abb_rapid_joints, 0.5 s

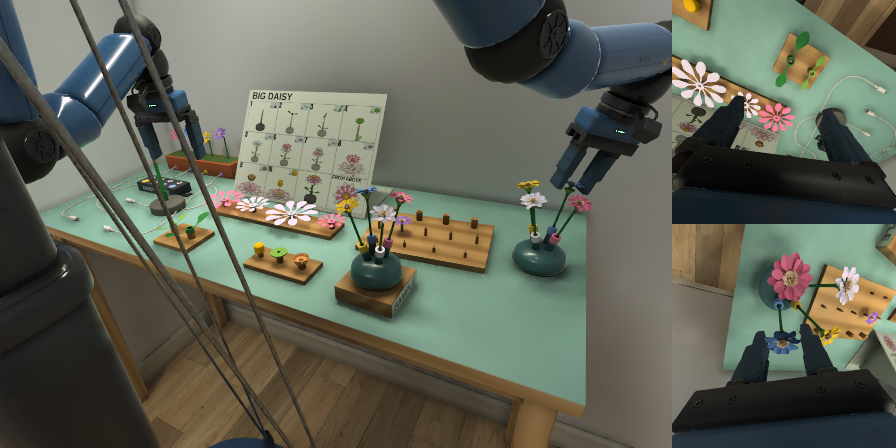R joints 32 36 52 14 -99 -61, 546 -441 157, -4 31 -95, -50 82 29, 41. L joints 17 -16 131 0 -110 0, 330 292 211, 10 3 -99, -29 96 0, 94. Torso joints 825. Base. Camera -201 -403 455, 75 45 -48, 48 -87 -7
T_ROB_R: MoveAbsJ [31.9,35.9,52.0,14.5,-99.5,-61.1], vmax, fine, tool0;
T_ROB_R: g_MoveTo 40.9;
T_ROB_L: MoveAbsJ [17.0,-16.0,131.3,-0.1,-109.5,0.1], vmax, fine, tool0;
T_ROB_L: g_MoveTo 94.0;
Set_torso [825.2];
Set_base [0.0,0.0,0.0];

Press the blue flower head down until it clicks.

T_ROB_R: MoveAbsJ [31.1,37.2,51.5,12.4,-101.1,-60.6], vmax, fine, tool0;
T_ROB_R: g_MoveTo 50.5;
T_ROB_L: MoveAbsJ [17.0,-15.9,131.3,-0.1,-109.5,0.1], vmax, fine, tool0;
Set_base [0.0,-0.1,0.0];
